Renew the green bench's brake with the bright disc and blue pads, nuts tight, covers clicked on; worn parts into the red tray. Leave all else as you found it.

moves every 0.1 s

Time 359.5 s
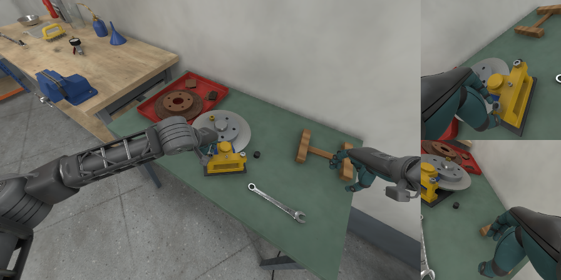C552 R594606304501600500490500599051t515514624i523580625m506580625r490540566e645561202 L502622332501600501442501418013t515473624i515433625m507456574r490460566e403586277

L491500489
L507501481
L523500482
L531500498
L528501514i502509499
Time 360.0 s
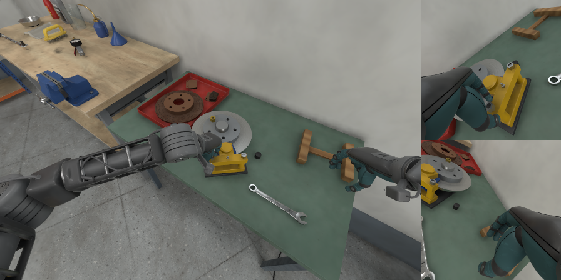C552 R594606304501600500490500599051t515514624i523580625m506580625r490540566e645561202 L507622327501600501443501418014t515473624i514431626m507456574r490460566e406587278

L502500524
L478499522i500501500
L469500503
L474500485t490495500e473497487
L499500475t496496500
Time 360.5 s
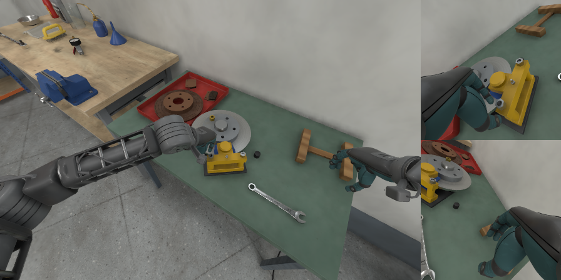C552 R594607304500600500490500599051t515514624i523580625m506580625r490540566e645561202 L500622331501600501443501418014t515474624i515434625m507456574r490460566e401586276

L521501478t499499500
L531501497
L527501514t501500500i502509499
L501500525
L478499522i500501500
